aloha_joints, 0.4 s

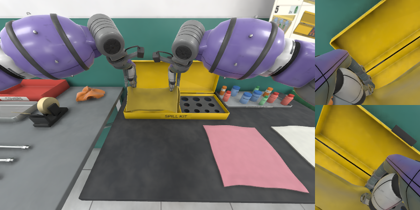R joints 133 30 -88 95 -115 81 -113, 613 -65 179, 1 0 -100, 100 -1 1, 0, tips 18 44 121, 19 61 126, 5 59 125, -12 54 122. L joints 132 37 -85 96 -114 80 -120, 616 109 191, 2 0 -100, -100 1 -2, 0, tips 19 -51 120, 22 -58 126, 5 -52 124, -12 -49 122. Torso joints 338. Base. Head 0 38. Camera 197 0 410, 79 0 -62, 0 -100 0
[2.305, 0.647, -1.475, 1.683, -1.987, 1.404, -2.097, 0.00, 0.019, -0.051, 0.120, 0.022, -0.058, 0.126, 0.005, -0.052, 0.124, -0.012, -0.049, 0.122, 2.328, 0.532, -1.541, 1.660, -2.001, 1.410, -1.975, 0.01, 0.018, 0.044, 0.121, 0.019, 0.061, 0.126, 0.005, 0.059, 0.125, -0.012, 0.054, 0.122, 0.338, 0.000, 0.000, 0.000, -0.002, 0.663]

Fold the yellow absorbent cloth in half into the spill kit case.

[2.275, 0.592, -1.485, 1.537, -2.007, 1.341, -2.172, 0.00, 0.021, -0.079, 0.101, 0.019, -0.030, 0.112, 0.005, -0.042, 0.119, -0.012, -0.049, 0.122, 2.296, 0.477, -1.552, 1.516, -2.021, 1.347, -2.045, 0.00, 0.022, 0.078, 0.100, 0.020, 0.034, 0.113, 0.005, 0.047, 0.119, -0.012, 0.054, 0.122, 0.338, 0.000, 0.000, 0.000, -0.002, 0.663]
